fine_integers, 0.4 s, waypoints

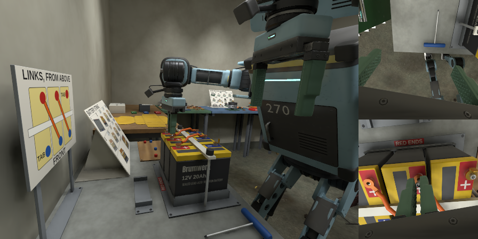R 505 -183 198, 0 0 -100, -3 -100 0, 8. L 471 176 334, -1 0 -100, -34 -94 0, 110. Base. Camera 751 364 352, -44 -88 -19, -90 44 5
50541,-18258,19750,-31375,452,46,767,47056,17630,33353,30924,-5469,-114,10953,0,0,0

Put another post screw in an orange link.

50553,-18329,19442,-31376,455,36,0,47032,17612,33340,30925,-5471,-111,10953,15,-1,2
